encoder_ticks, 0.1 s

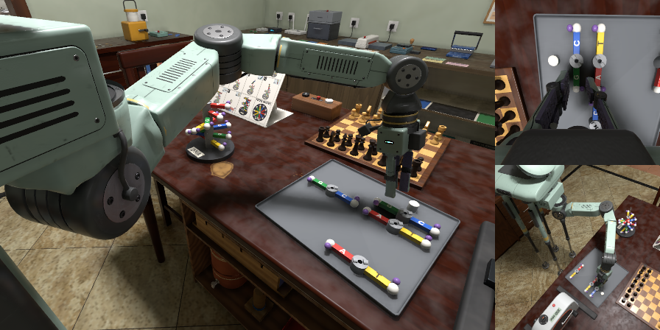R joints -14 103 96 88 68 74 -143, 694 -338 80, -8 -23 -97, -95 31 1, 29. Torso joints 606. Base. Camera 107 -289 461, 72 42 -56, 51 -86 1
1886,3221,3136,3053,2819,2885,420,29,606,0,0,2048

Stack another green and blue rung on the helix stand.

1891,3221,3138,3049,2822,2881,418,29,606,0,0,2048
